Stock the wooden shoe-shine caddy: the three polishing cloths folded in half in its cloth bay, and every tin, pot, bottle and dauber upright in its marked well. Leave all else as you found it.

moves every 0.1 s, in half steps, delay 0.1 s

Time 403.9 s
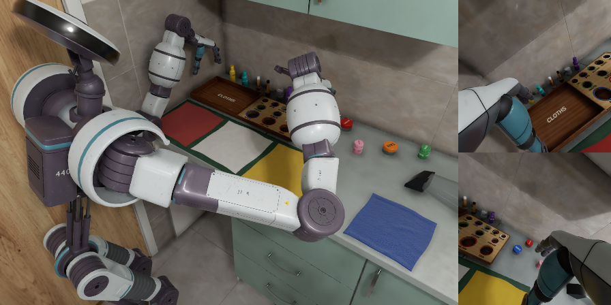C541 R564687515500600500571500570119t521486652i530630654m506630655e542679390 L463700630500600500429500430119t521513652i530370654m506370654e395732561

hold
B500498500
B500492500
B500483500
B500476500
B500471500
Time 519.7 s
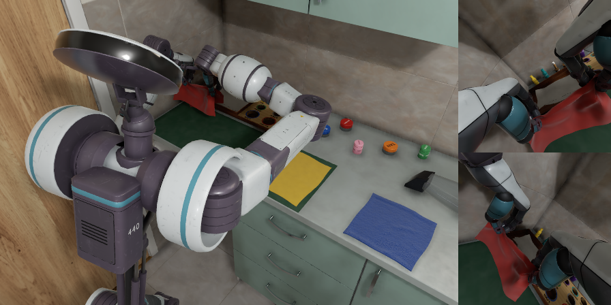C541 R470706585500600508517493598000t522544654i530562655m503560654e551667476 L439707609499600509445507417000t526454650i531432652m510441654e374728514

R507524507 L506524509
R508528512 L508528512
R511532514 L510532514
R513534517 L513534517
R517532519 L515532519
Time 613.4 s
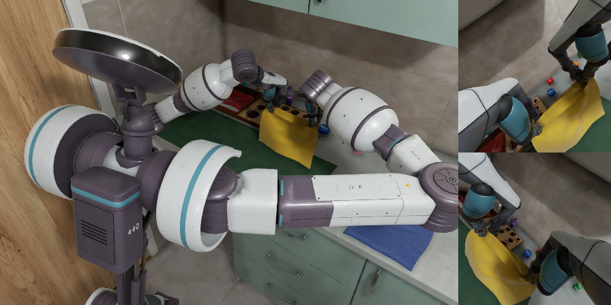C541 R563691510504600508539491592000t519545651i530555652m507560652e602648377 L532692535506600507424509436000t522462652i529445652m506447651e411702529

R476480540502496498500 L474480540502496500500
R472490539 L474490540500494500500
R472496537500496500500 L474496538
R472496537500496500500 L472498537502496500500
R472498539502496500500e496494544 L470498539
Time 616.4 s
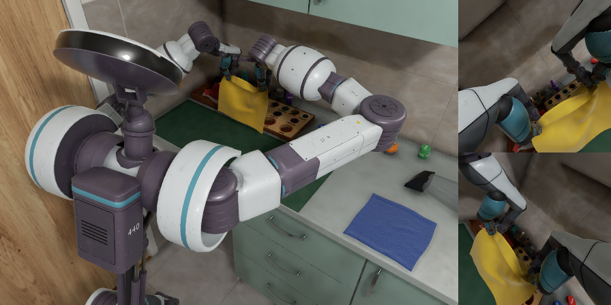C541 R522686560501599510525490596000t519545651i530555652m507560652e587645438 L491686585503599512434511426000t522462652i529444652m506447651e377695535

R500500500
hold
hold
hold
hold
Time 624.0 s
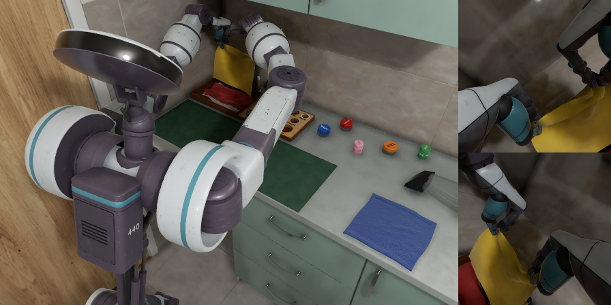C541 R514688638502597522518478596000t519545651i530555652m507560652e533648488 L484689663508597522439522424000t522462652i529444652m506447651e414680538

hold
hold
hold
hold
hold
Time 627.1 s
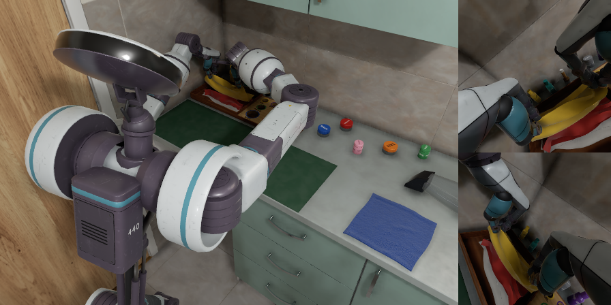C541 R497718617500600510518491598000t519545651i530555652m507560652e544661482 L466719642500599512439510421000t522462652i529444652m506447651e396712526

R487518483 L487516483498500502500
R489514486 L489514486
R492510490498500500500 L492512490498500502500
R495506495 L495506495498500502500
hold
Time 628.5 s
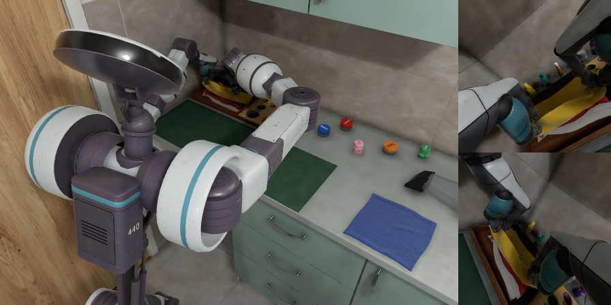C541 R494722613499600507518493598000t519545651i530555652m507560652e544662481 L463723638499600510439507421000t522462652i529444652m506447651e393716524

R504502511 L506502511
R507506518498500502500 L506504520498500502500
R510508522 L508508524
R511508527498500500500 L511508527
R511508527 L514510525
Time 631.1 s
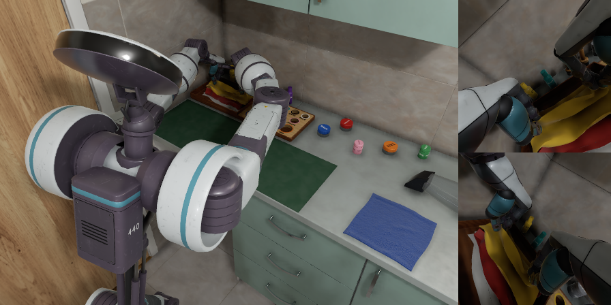C541 R502733630499600502518498598000t519545651i530555652m507560652e522667491 L472734656496600506439502421000t522462652i529444652m506447651e408698532

R506494509 L508494510
R508498510 L506498509
R508502510 L506502509
R508504510 L508502512
R506504509 L508500510500500500500
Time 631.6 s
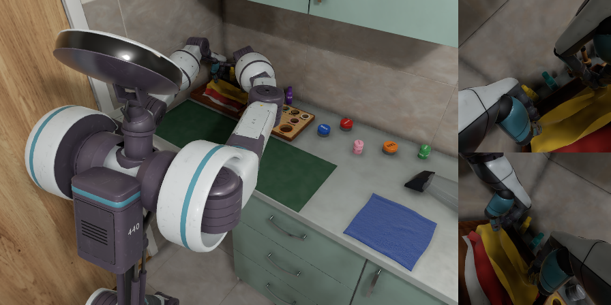C541 R504732633498600502518498598000t519545651i530555652m507560652e517666493 L474733658496600506439502421000t522462652i529444652m506447651e411693534

R505504507 L507504507
L502506502
R498504498 L498504498
R495506493 L493506493
R494508491 L494506491
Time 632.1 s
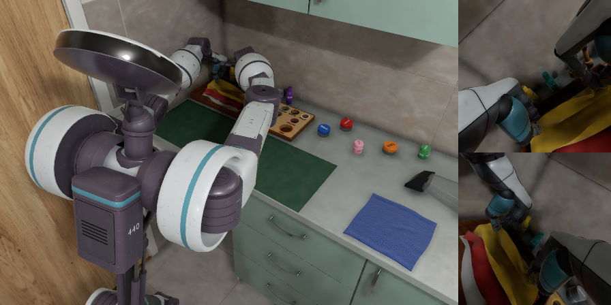C541 R504734633499600502518498598000t519545651i530555652m507560652e516667493 L474734658496600506439502421000t522462652i529444652m506447651e412693534

R494506491 L494506491
R492506490 L492506490
R492504490 L492506490
R492502490 L492504490
R494502491 L490504490
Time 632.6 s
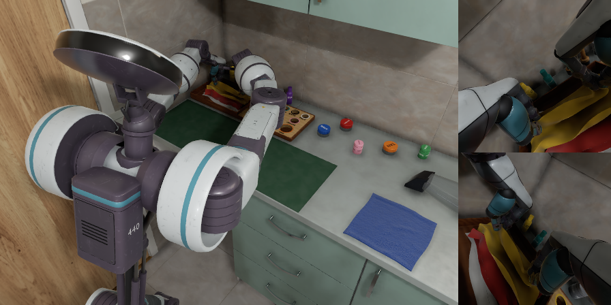C541 R502735631499600502518498598000t519545651i530555652m507560652e521668491 L472736656496600506439502421000t522462652i529444652m506447651e408698532

R492504490 L492502490
R492502490 L494504491
R495502493 L495502493
R498500498
hold
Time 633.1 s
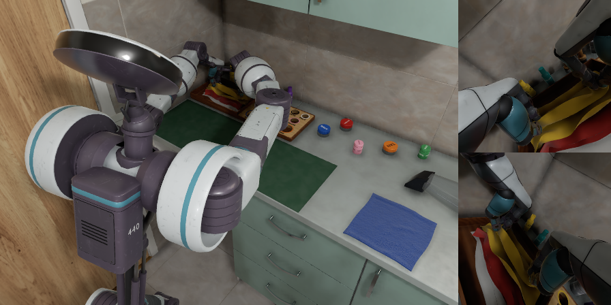C541 R501736629499600502518498598000t519545651i530555652m507560652e524668490 L470736654496600506439502421000t522462652i529444652m506447651e406701531

L500502500
hold
hold
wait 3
R498496498 L498494498
R495490493 L495488493
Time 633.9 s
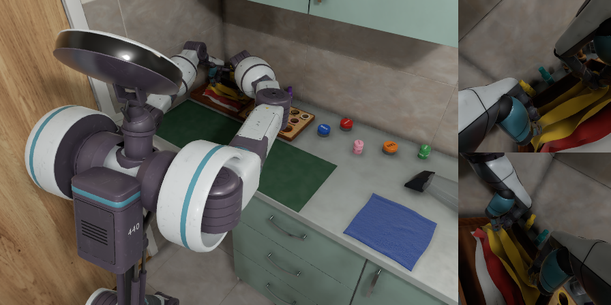C541 R501735629499600502518498598000t519545651i530555652m507560652e524668490 L470736654496600506439502421000t522462652i529444652m506447651e406701531

R494482491 L492484490
R490480488 L490482488
R487480485 L489480486
R487482483 L485482483
R485482483 L485482483
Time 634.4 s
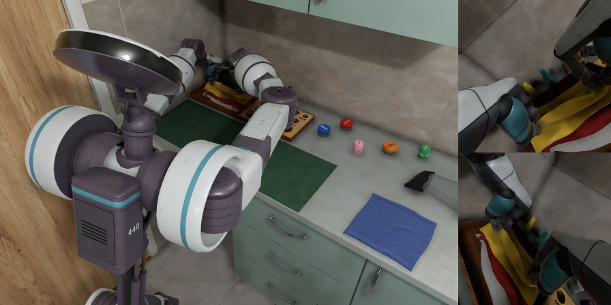C541 R498731626499600502518498598000t519545651i530555652m507560652e528666489 L468731651496600506439502421000t522462652i529444652m506447651e403704530

R483482481e520500492 L485484481
R484484479e520500490 L484486479
R484488479 L482488478
R482488478 L482486478
R480490476 L480490476
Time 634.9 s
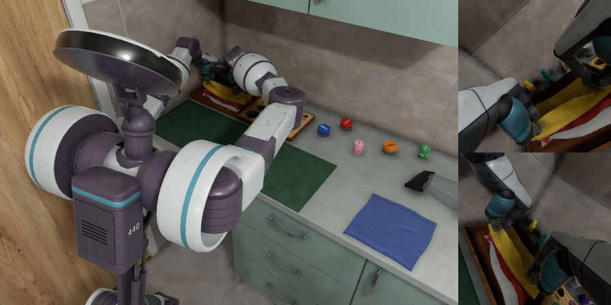C541 R494726620499600503518498598000t519545651i530555652m507560652e534665487 L463727645496600507439503421000t522462652i529444652m506447651e398709528

R480490478 L480490476
R480492478 L482494476
R482494476 L482494478
R482496476 L480496476
R480496476 L480496476
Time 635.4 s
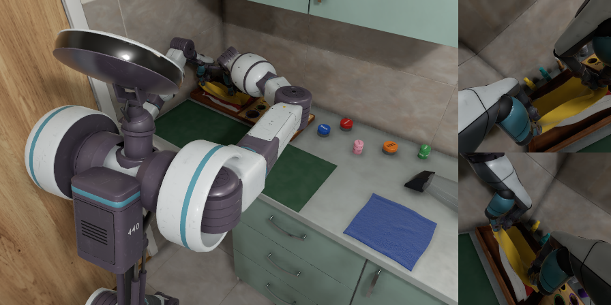C541 R488724613499600503518498598000t519545651i530555652m507560652e539663484 L457725638496600506439503421000t522462652i529444652m506447651e391715525

R480496478 L482496476
R482496478 L482498478
R485498481 L483498481
R489500484 L487500485
R490500488 L492500490
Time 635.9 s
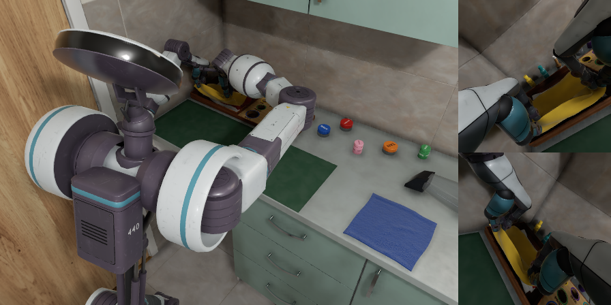C541 R484723608499600503518498598000t519545651i530555652m507560652e542663483 L453724633496600506439503421000t522462652i529444652m506447651e387718522

L497498495
hold
hold
hold
L500500500
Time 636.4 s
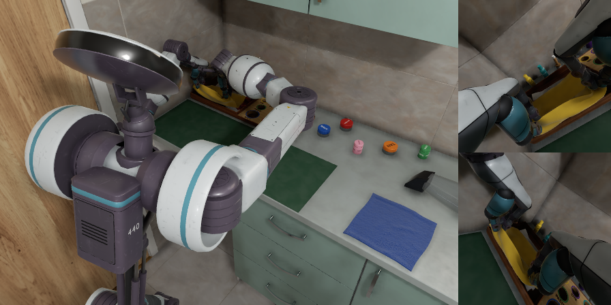C541 R483724607499600502518498598000t519545651i530555652m507560652e542663482 L452724632496600506439502421000t522462652i529444652m506447651e385719522

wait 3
R501500504 L504500503
R505500507 L505500507
R508500512 L508500510
R513502515 L510502512
R515502517 L513504515
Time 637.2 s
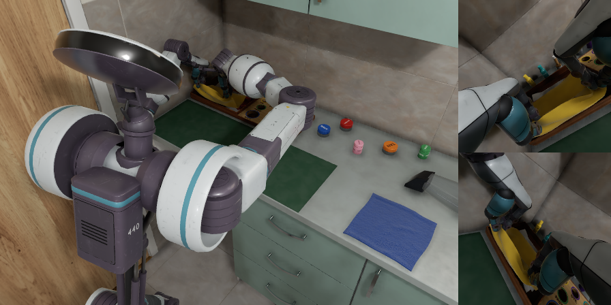C541 R484723608499600502518498598000t519545651i530555652m507560652e541662483 L453724633496600506439502421000t522462652i529444652m506447651e387718522

R517502518 L513504517
R517502519 L513502519
R517504519 L513502519
R516504521 L515504517
R516506521 L515506517
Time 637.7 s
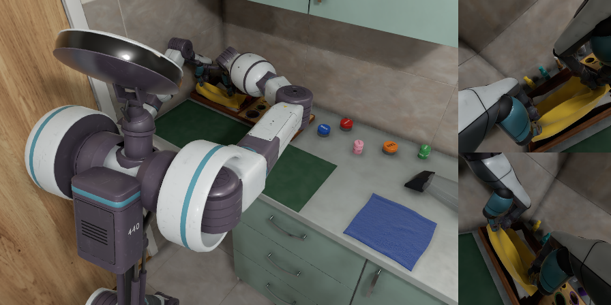C541 R489724614498600502518498598000t519545651i530555652m507560652e538663485 L457725638496600506439502421000t522462652i529444652m506447651e391714525

R517506519 L515504517
R517506519 L513506517
R517506519 L513508517
R517508519 L513508517
R517510519 L513508517
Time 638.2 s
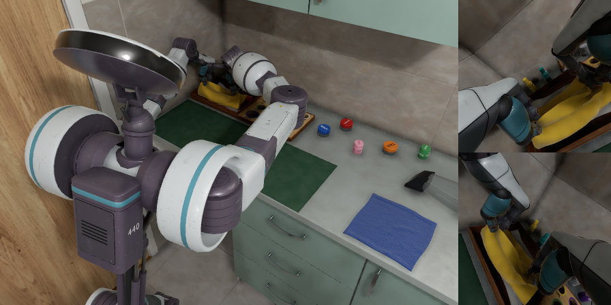C541 R493726619498600502518499598000t519545651i530555652m507560652e535664486 L461727642496600506439502421000t522462652i529444652m506447651e395711527

R517510519 L513510515
R517510519 L513510515
R515510519 L511510516
R513512519 L511512514
R515514519 L511514514
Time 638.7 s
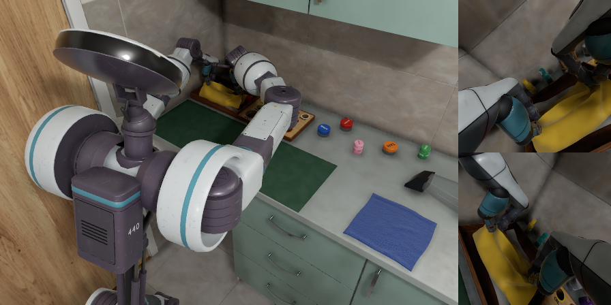C541 R497729625498600502518499598000t519545651i530555652m507560652e529665489 L465730647496600506439502421000t522462652i529444652m506447651e400707529

R515516517 L510514514
R511516514 L510514512
R510516512 L508516510
R508514510 L507514507
R507512507 L503512505
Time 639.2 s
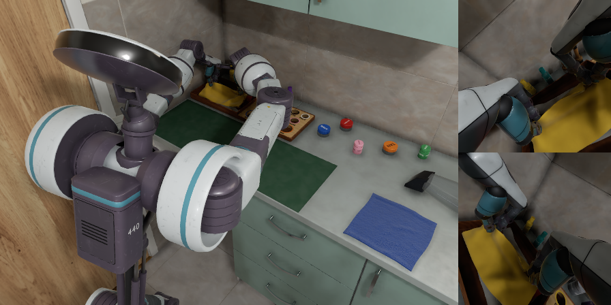C541 R501733628498600502518499598000t519545651i530554652m507560652e525667490 L467733650496600506439502421000t522462652i529444652m506447651e402705530

R503508505 L504510503
R502504502
L500502500
hold
hold
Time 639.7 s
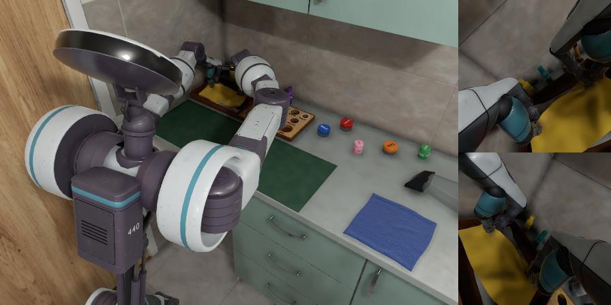C541 R501735630499600502518498598000t519545651i530554652m507560652e523668491 L468735651496600506439502421000t522462652i529444652m506447651e403705529

hold
Rt506528489i498483491 Lt503468488
Rt505522493i499491496m500496498 Lt502473492i499511494m500499499
Rt504510499i500507502m499504501 Lt501483498i500496500m500490502
Rt503501502i500508501m499509502 Lt500492501i499487502m500484503
Rt503499501i501514502m499509501 Lt499496501i496486502m500486503
Rt503498502i500507500m499508501 Lt500499501i497489500m500489502
Rt502499501i500508501m500503501 Li499494500m500496501
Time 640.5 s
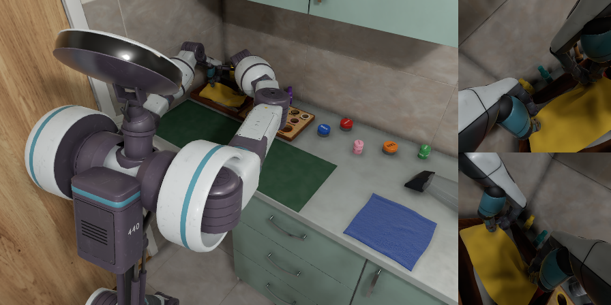C541 R501735630499600502518498598000t520547653i530562654m506568654e523668491 L468735651496600506439502421002t521454653i530433654m506432654e403705529

Li500499500m499500500
Rt500499500i500504501 Lt500502500i501500500m500500499
Rt500497500i500504500m500502500 Lt500503500i501500500m500499500
L500500502
hold
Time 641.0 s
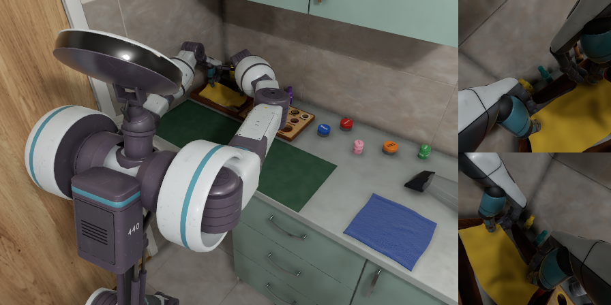C541 R501735630499600502518498598008t522544654i530572655m506572655e523668491 L468735651496600506439502421009t521456653i530427654m506427654e403705530

L502500500t500501500i500499500m500499500
Rt500498499i500503500m500502499 Lt500503500i500497500m500497500
hold
Rt500498500
R500500502t500498500m500502500
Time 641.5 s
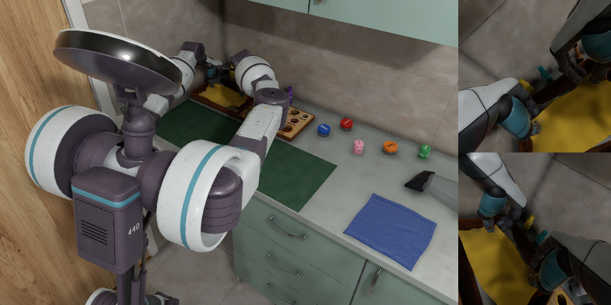C541 R501735630499600502518498598014t522541653i530576655m506575654e523668491 L468735651496600506439502421015t521460653i530424654m506424655e403705530

Rt500497500i500502500m500503500 Lt500502500i500498500m500498500
Ri500502500
Li500498500m500498500
Rt500498500i500502500m500502500
Rt500497500i500503500m500503500 Lt501503500i500497500m500497500
R502500500
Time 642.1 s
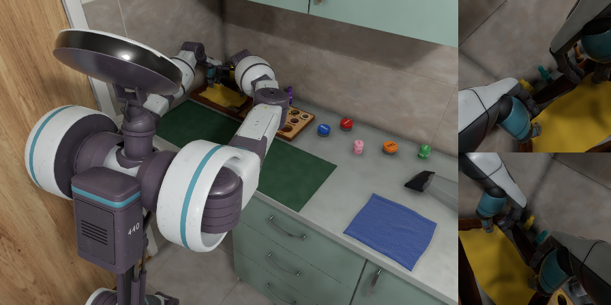C541 R501735630499600502518498598021t521538653i530578655m506579654e522668491 L468735651496600506439502421020t521462653i530422654m506422655e403705530

hold
R500500500
hold
Rt500498500i500502500m500502500 Lt500501500i500499500m500499500
Rt500497500i500503500 Lt500503500i500497500m500497500
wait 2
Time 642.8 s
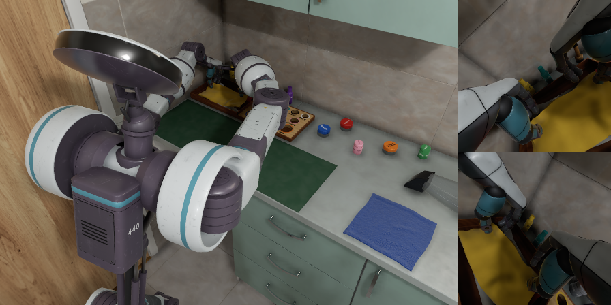C541 R502735630499600502518498598029t521534653i530583655m506582654e522668491 L468735651496600506439502421028t521466653i530418654m506418655e403705530

Rt500498500i500501500m500502500
R500498500 L500498502t500501500i500499500m500499500
R500494500i500502500m500502500 L500494502
R500488500t500497500i500503500m500503500 L500488500t500503500i500497500m500497500
R500486500m500502500 L500486498t500501500i500499500m500499500
R500484500t501496500i500504500m500504500 L500482500t500504500i500496500m500496500
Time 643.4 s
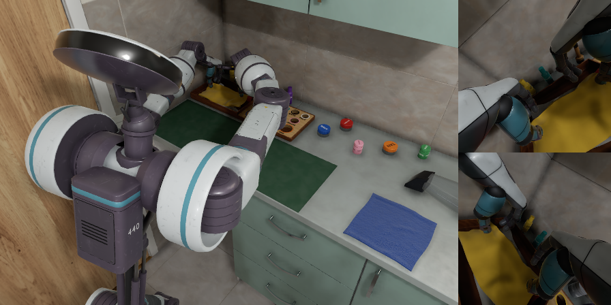C541 R502733630499600502518498598035t521530653i530586655m506586654e523667491 L468734651496600506439502421034t521469653i530415654m506415655e403704530

R500482500t501498500i500502500m500502500 L500480500t500501500i500499500m500499500
R500480500t500496500i500504500m500504500 L500478500t500504500i500496500m500496500
R500478500t500498500i500502500m500502500 L500480500t500501500i500499500m500499500
R500476500t500496500i500504500m500504500 L500478500t500504500i500496500m500496500
R500474498t500498500i500501500m500502500 L498476498t500501500i499500500m500500499
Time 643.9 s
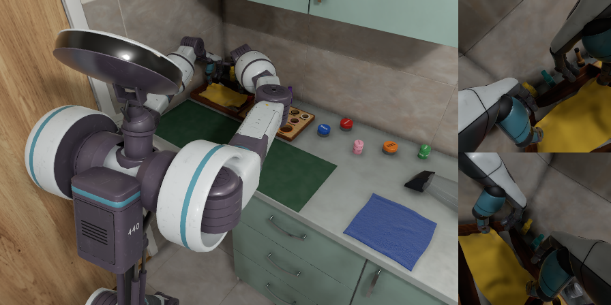C541 R502728630499600502518498598044t521526653i530590655m506590654e524665491 L468729651496600506439502421040t521472653i530411655m506411655e403703531

R498474498t500496500i500503500m500503500 L498472498t500504500i500497500m500497500
R498472498t500498500i500501500 L498472498t500501500i500499500m500499500
R494470497t500497501i500503500m500503500 L499470496t500505500i500496500m500496500
R497472495m500501500 L497472495t500501500i500499500m500499500
R496476497t500498500i500503500m500502500 L496474497t500504500i500496500m500496500
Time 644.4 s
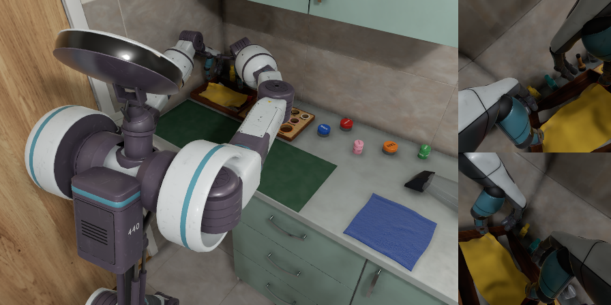C541 R501720629499600502518498598052t521522653i530594655m505594654e526660490 L468721650496600506439502421048t521476653i530408655m506408654e403700532

R498480498 L498480498t501503500
hold
R502498500 L500498500
Lt500501500
hold
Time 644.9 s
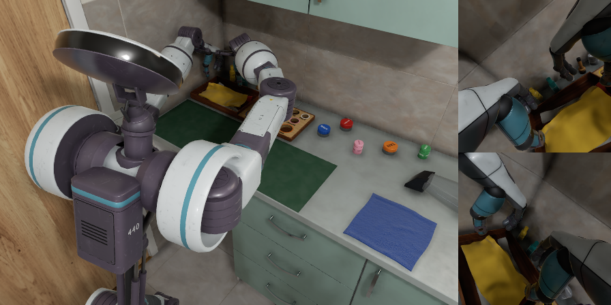C541 R501717629499600502518498598055t521521653i530596655m505596654e527659490 L467718650496600506439502421054t522479653i530405655m506405655e402700532

R501498496t500499500 L500498500t500499500i500501500m500501500
R507498485500502500500 L500496498t500499500
R514498472500506500500t500498500i499501500m500502500 L503494496498502500500t500498500i500502500m500502500
R522500459498510500500 L503490494498504500500t500497500m500501500
R528498448498512500500i500502500 L503488494498504500500t500490498i500506499m500503499
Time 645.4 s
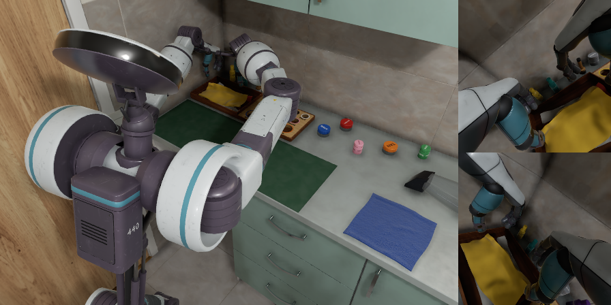C541 R502717625499600502521498598057t521520653i530596655m505597654e535658487 L467717650496600505438502421052t522478653i530406655m506406655e403699533

R532498439498512500500t501499500m500501500e570500463 L503488493496504499500t500497500i500503500m500503500
R535498433496514499500t501498500e569502458 L504486491496504499500t500495500i500504500
R539500432496514499500i500501500m500502500 L506486491498506500500t501486498i500509499m500506499
R543500433496514499500i500501500 L506490491498506500500t500499500i500502500m500502500
R545502435498512502500t500498500i500502500 L506492491496506497500t500499500i500501500
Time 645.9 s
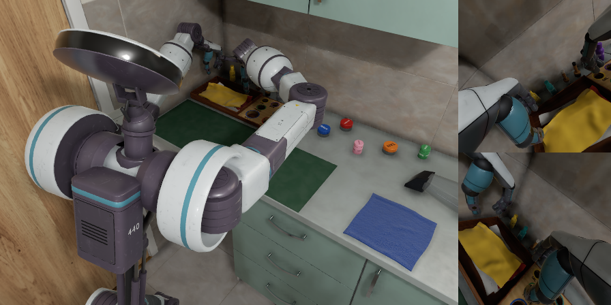C541 R512716607500600501534499594061t522518653i530598655m505599654e554658475 L468713647497600503435500424033t522466652i530415654m506411654e403698533

R547502438498512502500 L506492491498506498500t500498500i500503500m500502500
R547504438496512499500i500502500m500501500 L506494489498506500500t500502501i500500501m500501501
R547504438498512500500 L506494489498506500500i500499500m500500501
R549508438498510502500t500498500m500502500 L506494489498506498500t500497500i500502500m500502500
R550512440498510502500i500501500 L509496487498506498500t499500500i500502500
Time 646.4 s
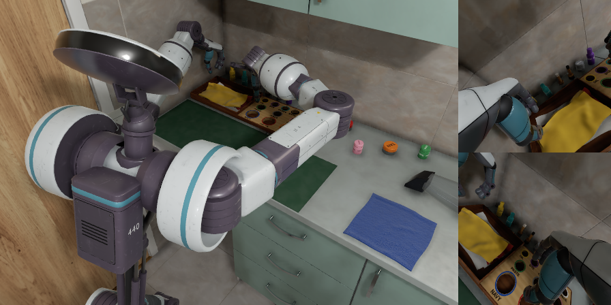C541 R523717592500600501543499590064t521516653i530600655m505600654e566657465 L470711645498600502431500428035t522468653i530414655m506412655e403697533

R550514440498510500500i500502500 L509496487498506500500t500499500i500501500m500502500
R550516440498510500500m500501500 L509496487498506500500t500496499i500502499m500503499
R552518441498510500500t500499500m500501500 L509498485498506500500t500501500i500501500m500502500
R552518443498510500500 L511498486498506498500i500500501
R549518448498508500500t500499500i500501500m500501500 L510498488498506498500i500499501
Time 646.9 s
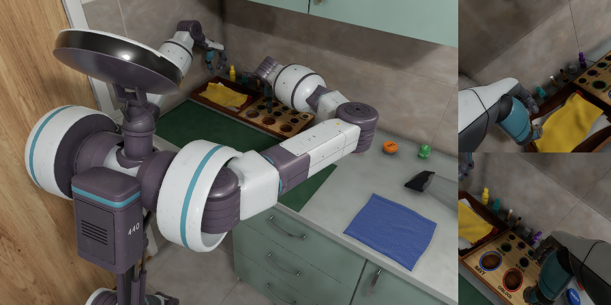C541 R538721574500600501552499585068t521514653i530602655m505602654e581659447 L473710641499600501427500432028t522465653i530417654m506416654e404699533

R545516456498506502500 L508498489500504500500
R537514466498504502500 L506500491500504500500
R527512475500504500500 L505502493
R513508486 L503500496
hold
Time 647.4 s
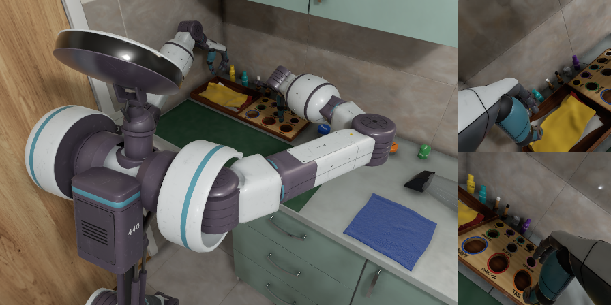C541 R548725564500600501556500583069t521514653i530603655m505603654e586660439 L475710638500600501424500435031t521467653i530416655m506416654e404700532

hold
hold
L498500500
L492500498 B501500499
L483500495 B503500496
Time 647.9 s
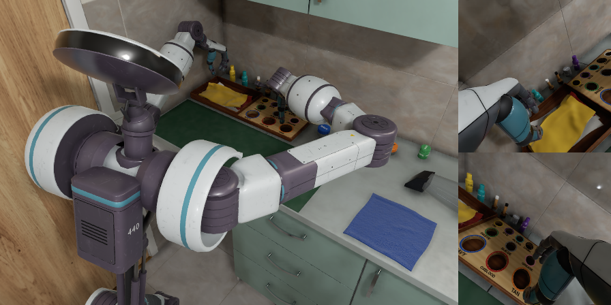C541 R548725564500600500557500582069t521514653i530603655m505603654e586661438 L474710638500600500424500435031t521467653i530416655m506416654e403700532

L473500493500498500500 B506500494
L465502493500496500500 B508500491
R502502502 L457504492498496500500 B510500489
L449502488498496502500 B511500487
L440500484500494502500 B513500486
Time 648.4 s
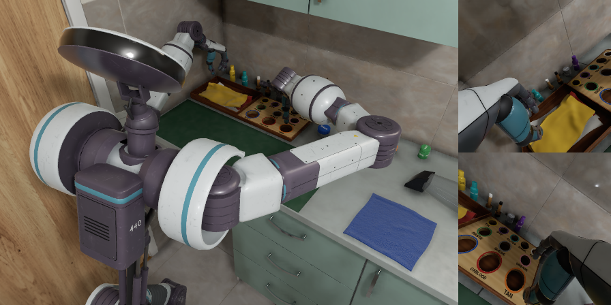C541 R555725564500600500559500581069t521514653i530603655m505603654e590661437 L474710638501600500424501435031t521468653i530416655m506416654e403705535

L434500481500494500500 B514500485
L430502483498494500500 B515500483
L430502483498494500500 B515499482
L430500483500492502500 B516499482
L430500481500492502500 B516500483
